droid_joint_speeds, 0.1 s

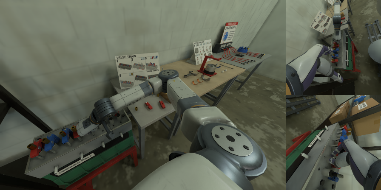R joints 83 38 -96 119 53 -48 4, 493 -11 73, 41 -6 -91, 14 99 0, 0, tips 15 35 125, 16 54 126, 6 45 64, -10 41 58, -22 41 52. L joints 64 63 -20 112 113 -102 -17, 409 285 320, 1 0 -100, -34 94 0, 96, tips 15 12 123, 21 -106 124, 4 -106 125, -13 -107 122, -28 -104 102. Torso joints 628. Base. Head -40 40. Camera 115 -54 550, 59 -49 -65, -64 -77 0

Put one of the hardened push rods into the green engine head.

[0.00, 0.00, 0.00, 0.00, 0.00, 0.00, 0.00, 1.00, -0.011, -0.021, 0.001, 0.000, 0.034, 0.001, 0.000, 0.000, 0.000, 0.000, 0.000, 0.000, 0.000, 0.000, 0.000, 0.00, 0.00, 0.00, 0.00, 0.00, 0.00, 0.00, 0.00, 0.000, 0.000, 0.000, 0.000, 0.000, 0.000, 0.000, 0.000, 0.000, 0.000, 0.000, 0.000, 0.000, 0.000, 0.000, 0.000, 0.000, 0.000, 0.00, 0.00, 0.00]
